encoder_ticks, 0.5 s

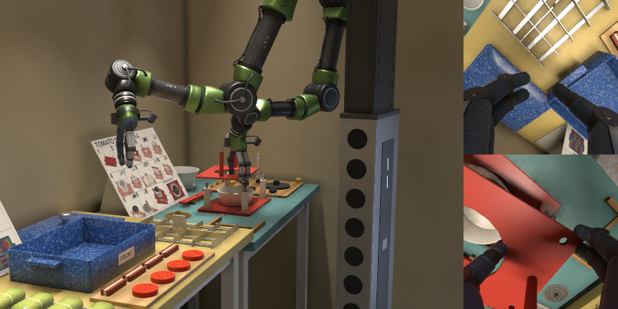R joints -68 7 85 -37 -99 -80, 294 138 133, -3 2 -100, -81 59 4, 77, tips 0 -47 145, 12 48 146, -12 48 146. L joints 48 18 90 -42 -106 -98, 353 631 253, 0 0 -100, -79 61 0, 27, tips 0 23 145, 12 -21 147, -12 -21 147. Torso joints 814. Base. Camera -733 1902 536, 50 -85 -16, -86 -51 0
1277,2126,3010,1624,916,1142,77,0,-47,145,12,48,146,-12,48,146,2595,2251,3069,1573,847,930,27,0,23,145,12,-21,147,-12,-21,147,814,0,0,2048

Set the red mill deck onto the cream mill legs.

1296,2140,2979,1628,890,1207,62,0,-10,137,12,17,142,-12,16,142,2595,2250,3069,1573,846,930,27,0,22,146,12,-21,147,-12,-21,147,814,0,0,2048
